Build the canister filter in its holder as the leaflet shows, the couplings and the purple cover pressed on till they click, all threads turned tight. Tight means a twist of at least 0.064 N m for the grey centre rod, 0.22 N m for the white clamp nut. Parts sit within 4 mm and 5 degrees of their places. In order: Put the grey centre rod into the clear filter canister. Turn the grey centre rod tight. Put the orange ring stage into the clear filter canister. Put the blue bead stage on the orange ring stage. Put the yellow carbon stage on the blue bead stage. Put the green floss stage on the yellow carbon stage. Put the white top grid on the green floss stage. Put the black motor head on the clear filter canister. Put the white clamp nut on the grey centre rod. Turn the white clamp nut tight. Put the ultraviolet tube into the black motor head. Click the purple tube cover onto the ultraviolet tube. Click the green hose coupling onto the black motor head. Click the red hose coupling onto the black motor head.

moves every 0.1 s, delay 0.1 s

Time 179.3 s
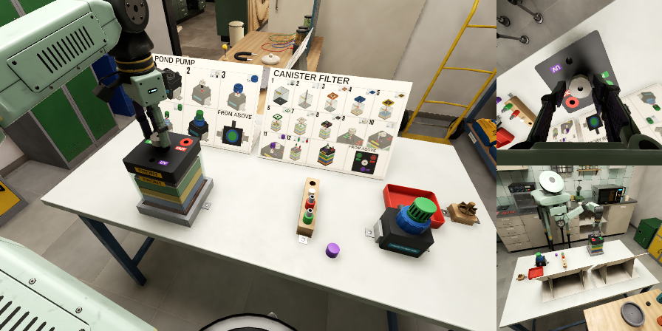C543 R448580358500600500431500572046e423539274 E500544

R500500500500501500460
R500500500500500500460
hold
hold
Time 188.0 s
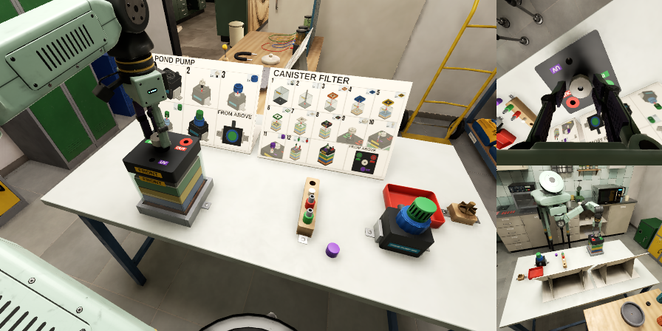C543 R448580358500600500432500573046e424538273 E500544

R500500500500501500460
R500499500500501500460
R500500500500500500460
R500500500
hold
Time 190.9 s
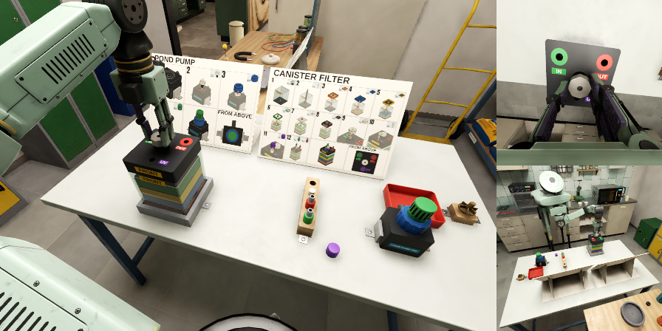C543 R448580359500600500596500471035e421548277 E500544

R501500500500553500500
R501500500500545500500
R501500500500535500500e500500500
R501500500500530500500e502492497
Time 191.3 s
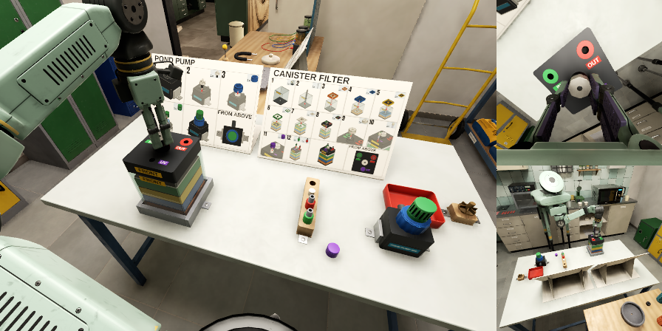C543 R448581359500600500548500412035e421549278 E500544

R501500500500529500500
R501500500500528500500
R501500500500528500500
R501500500500528500500e500501501
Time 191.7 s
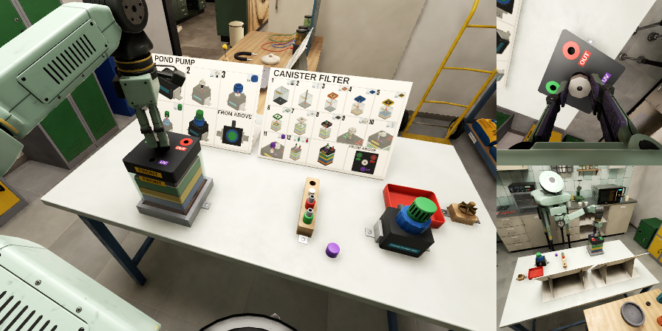C543 R448581359500600500509500400035e421549278 E500544

R501500500500528500500e501494496
R501500499500528500500
R501500500500528500500
R501500500500529500500
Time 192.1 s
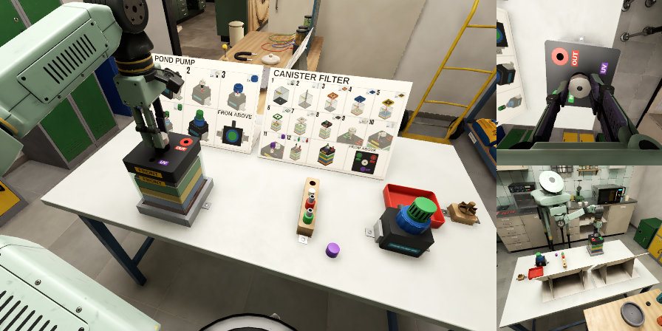C543 R448581359500600500475500403035e421548277 E500544

R501500500500528500500e499503501
R501500499500528500500e501494497
R501500499500528500500e502492496
R501500499500528500500
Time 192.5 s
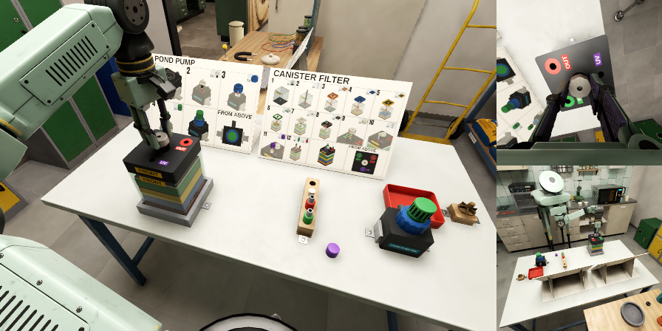C543 R448581359500600500439500421035e421549278 E500544

R501500499500528500500
R501500499500528500500
R501500499500528500500e500499500
R501500499500528500500e501493497
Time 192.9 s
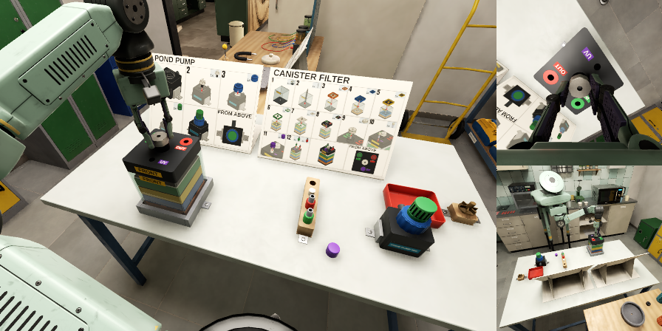C543 R448580359500600500413500451035e420549278 E500544

R501500499500528500500
R501500499500528500500
R501500499500526500500
R501500499500517500500
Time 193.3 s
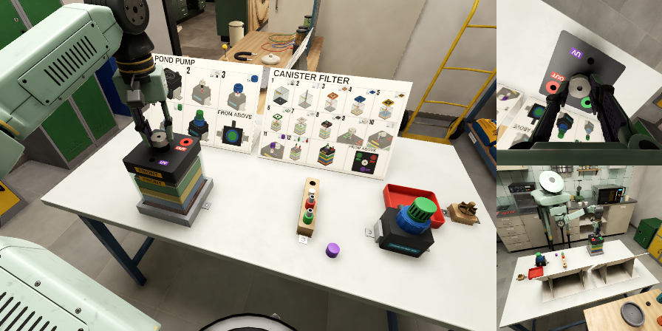C543 R448581359500600500401500489035e420549278 E500544

hold
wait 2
R500500500500500500500
hold
hold
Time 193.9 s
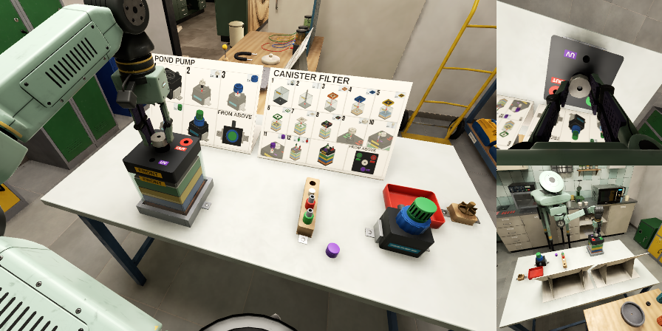C543 R448581359500600500400500505035e420550278 E500544

hold
R500500500500500500511
hold
hold
hold
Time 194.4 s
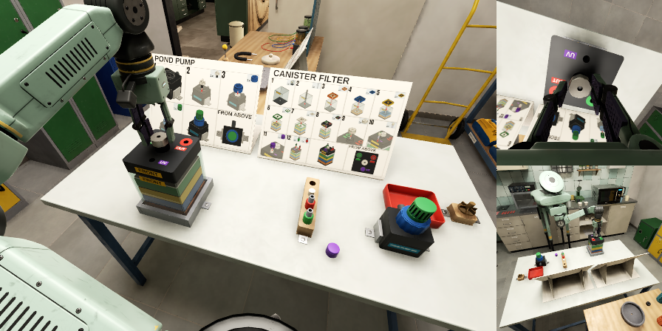C543 R448581359500600500400500505046e420550278 E500544

R500500500500495500500
R500500500500484500500
R500500500500470500500
R500500500500457500500
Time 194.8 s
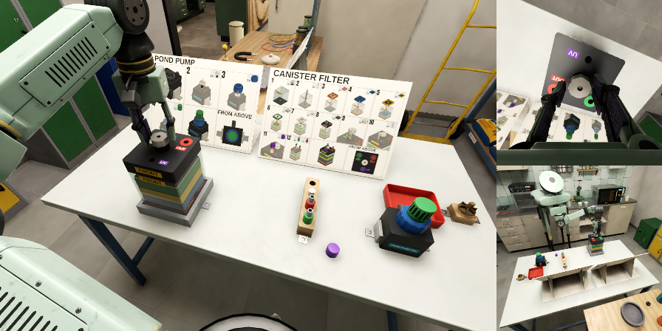C543 R448581359500600500401500490046e420550278 E500544

R500500500500450499500
R500499500500446499500
R500500500500445500500e505483494
R500500501500445500500
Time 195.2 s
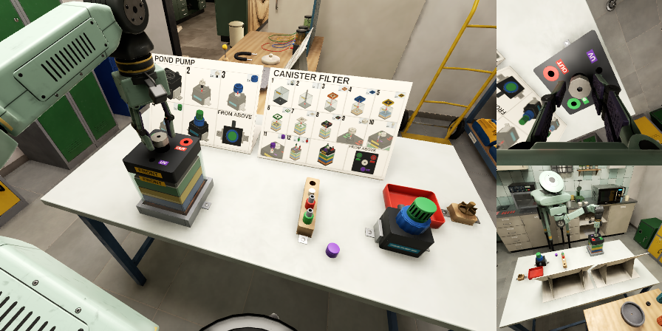C543 R448581359500600500432500427046e421545276 E500544

R500500500500446500500
R499500500500445500500e502495497
R499499500500445500500
R499500500500446500500e499503500
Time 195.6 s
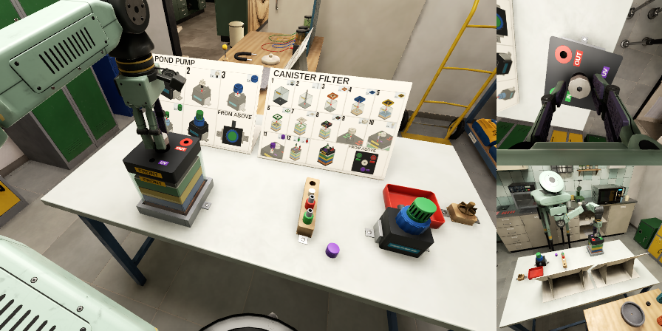C543 R448581359500600500502500400046e423540274 E500544

R499500500500445500500
R500500500500444500500e499502500
R500500499500445500500e499501499
R500500499500445500500e500499498
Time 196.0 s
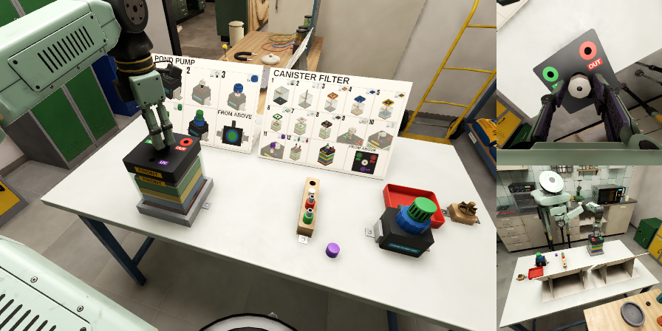C543 R448581359500600500572500431046e423539274 E500544

R500500500500445500500e500500500
R500500500500446500500e500500499
R500500500500446500500e498503500
R500500499500445501500
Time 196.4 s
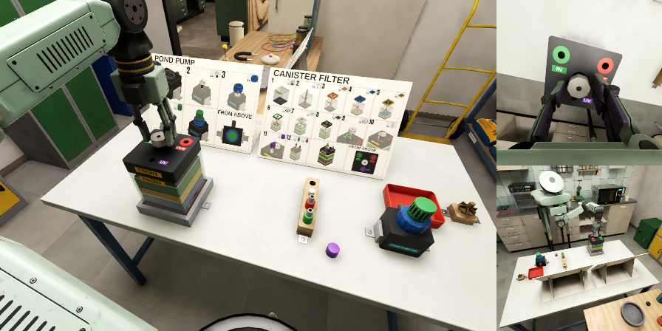C543 R448581359500600500600500501046e423539274 E500544

R500500499500445501500e499501500
R500500499500444500500e500500499
R500500500500446499500e499502500
R500500500500446500500e500500499
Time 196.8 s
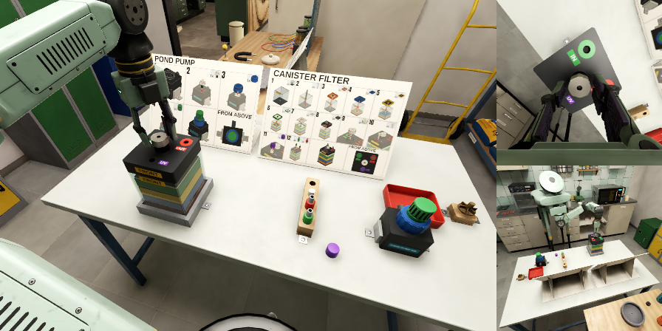C543 R448581358500600500563500578046e423539273 E500544

R501500500500445500500e499502501
R501500500500444500500e500501501
R501500500500446500500e501498499
R500500500500445500500e500500500
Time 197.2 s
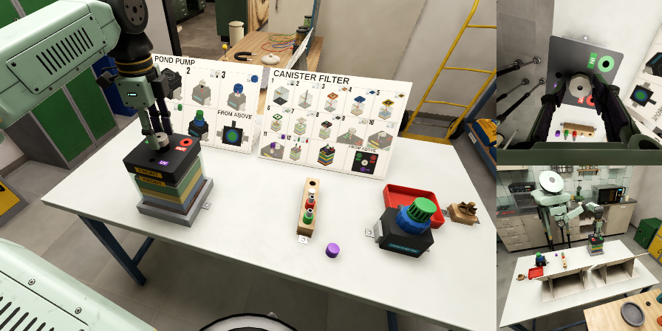C543 R448581358500600500491500600046e423539274 E500544

R500500500500448500500
R500500500500457500500e501499500
R500500500500471500500e498507503
R500500501500485500500
